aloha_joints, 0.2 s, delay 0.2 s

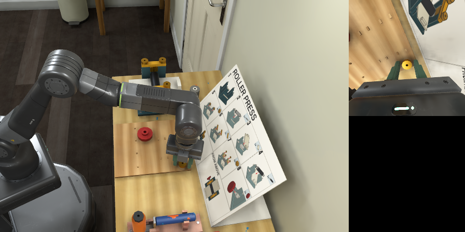R joints 34 47 50 0 84 -82, 546 -410 24, -1 0 -100, 74 -68 -1, 37. Torso joints 227. Base. Camera 198 -833 937, 37 52 -77, 85 -52 5
[0.597, 0.817, 0.865, -0.001, 1.464, -1.423, 0.34, 0.227, 0.000, 0.000, 0.000]

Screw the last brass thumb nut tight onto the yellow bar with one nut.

[0.597, 0.817, 0.865, -0.001, 1.465, -1.423, 0.00, 0.227, 0.000, 0.000, 0.000]
